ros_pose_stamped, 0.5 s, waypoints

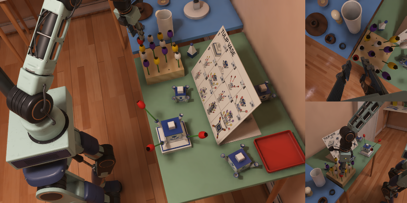R 416 479 143, 13 14 -98, 72 -70 0, 38. Base. Camera 407 -663 1212, 0 57 -82, 97 -19 -13
pose: {position: {x: 0.4158, y: 0.4786, z: 0.1435}, orientation: {x: -0.917, y: -0.387, z: -0.089, w: 0.037}}
gripper: {position: 0.0378}
base: {forward: 0.0000, left: 0.0000, turn_left: 0.000}

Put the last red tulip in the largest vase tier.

pose: {position: {x: 0.4210, y: 0.4848, z: 0.0934}, orientation: {x: -0.918, y: -0.383, z: -0.090, w: 0.037}}
base: {forward: 0.0001, left: 0.0001, turn_left: 0.000}
